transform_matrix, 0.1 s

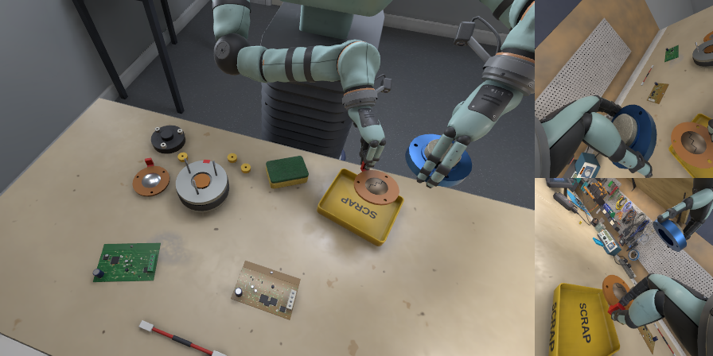R 431 187 874, 26 13 -96, 85 45 29, 0, tips 13 31 105, 14 47 105, 5 38 53. L 514 261 1022, 1 -1 -100, -94 35 -2, 81, tips 12 9 104, 17 -89 104, 3 -87 106. Base. Camera 851 103 1353, -54 -17 -82, -32 95 2
right matrix: -0.466 0.847 0.257 0.431 0.885 0.449 0.125 0.187 -0.009 0.286 -0.958 0.874; gripper: 0.000; thumb: 0.013 0.031 0.105; index: 0.014 0.047 0.105; middle: 0.005 0.038 0.053
left matrix: -0.346 -0.938 0.014 0.514 -0.938 0.346 -0.007 0.261 0.002 -0.016 -1.000 1.022; gripper: 0.081; thumb: 0.012 0.009 0.104; index: 0.017 -0.089 0.104; middle: 0.003 -0.087 0.106
base: 0.000 0.000 0.000

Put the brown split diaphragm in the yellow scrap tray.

right matrix: -0.497 0.831 0.250 0.430 0.868 0.475 0.145 0.188 0.002 0.289 -0.957 0.836; thumb: 0.014 0.041 0.101; index: 0.016 0.038 0.102
left matrix: -0.347 -0.938 0.014 0.514 -0.938 0.347 -0.007 0.261 0.002 -0.016 -1.000 1.023; gripper: 0.069; thumb: 0.012 -0.025 0.106; index: 0.016 -0.067 0.108; middle: 0.004 -0.074 0.106
